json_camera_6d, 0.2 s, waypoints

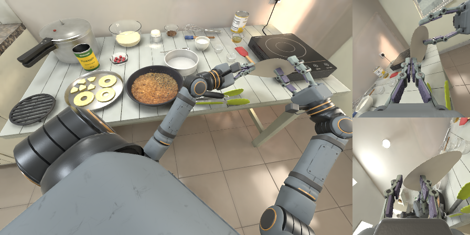R 371 -169 468, -40 -87 28, -11 35 93, 45. L 269 -183 514, 91 -35 23, 36 93 1, 1. Camera 496, 0 -56 -83
{"right": {"position": [0.371, -0.169, 0.468], "rotation": [0.911, -0.339, 0.236, -0.112, 0.348, 0.931], "gripper": 0.045}, "left": {"position": [0.269, -0.183, 0.514], "rotation": [0.221, -0.079, -0.972, 0.356, 0.935, 0.005], "gripper": 0.001}}

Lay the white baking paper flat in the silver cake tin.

{"right": {"position": [0.396, -0.123, 0.437], "rotation": [0.913, -0.334, 0.234, -0.111, 0.349, 0.931], "gripper": 0.045}, "left": {"position": [0.227, -0.233, 0.523], "rotation": [0.221, 0.128, -0.967, 0.245, 0.952, 0.182], "gripper": 0.000}}
